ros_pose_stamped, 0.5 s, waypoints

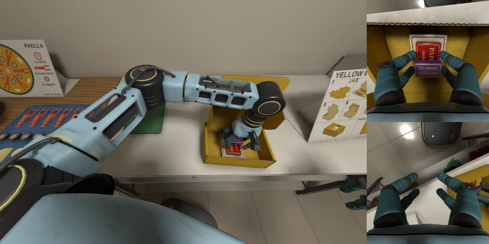R 298 -360 156, 0 24 -97, 0 97 24, 36, tips 19 -26 131, 19 26 131, -19 26 131, -19 -26 131. L 416 -88 74, 0 0 -100, -27 96 0, 42, tips 18 29 132, 19 -29 131, -19 -34 132, -19 35 132. Base. Head 20 52. Camera 123 24 500, 58 22 -78, 35 -94 0
right_pose: {position: {x: 0.2985, y: -0.3599, z: 0.1555}, orientation: {x: 0.000, y: -0.993, z: -0.122, w: 0.001}}
right_gripper: {position: 0.0365}
right_thumb: {thumb_x: 0.0188, thumb_y: -0.0263, thumb_z: 0.1310}
right_index: {index_x: 0.0186, index_y: 0.0264, index_z: 0.1308}
right_middle: {middle_x: -0.0186, middle_y: 0.0263, middle_z: 0.1313}
right_ring: {ring_x: -0.0186, ring_y: -0.0257, ring_z: 0.1309}
left_pose: {position: {x: 0.4159, y: -0.0875, z: 0.0744}, orientation: {x: 0.136, y: -0.991, z: -0.001, w: 0.001}}
left_gripper: {position: 0.0420}
left_thumb: {thumb_x: 0.0182, thumb_y: 0.0292, thumb_z: 0.1315}
left_index: {index_x: 0.0186, index_y: -0.0290, index_z: 0.1310}
left_middle: {middle_x: -0.0186, middle_y: -0.0344, middle_z: 0.1316}
left_ring: {ring_x: -0.0186, ring_y: 0.0349, ring_z: 0.1317}
base: {forward: 0.0000, left: 0.0000, turn_left: 0.000}
head: {pan: 0.356, tilt: 0.900}

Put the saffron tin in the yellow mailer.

right_pose: {position: {x: 0.2987, y: -0.3591, z: 0.1556}, orientation: {x: 0.000, y: -0.993, z: -0.122, w: 0.000}}
right_gripper: {position: 0.0367}
right_index: {index_x: 0.0186, index_y: 0.0265, index_z: 0.1308}
right_middle: {middle_x: -0.0186, middle_y: 0.0264, middle_z: 0.1313}
right_ring: {ring_x: -0.0186, ring_y: -0.0256, ring_z: 0.1309}
left_pose: {position: {x: 0.4152, y: -0.0869, z: 0.0560}, orientation: {x: 0.136, y: -0.991, z: 0.000, w: 0.001}}
left_gripper: {position: 0.0425}
left_thumb: {thumb_x: 0.0182, thumb_y: 0.0293, thumb_z: 0.1316}
left_index: {index_x: 0.0186, index_y: -0.0294, index_z: 0.1311}
left_middle: {middle_x: -0.0186, middle_y: 0.0090, middle_z: 0.1146}
left_ring: {ring_x: -0.0186, ring_y: -0.0086, ring_z: 0.1152}
base: {forward: 0.0000, left: -0.0001, turn_left: 0.000}
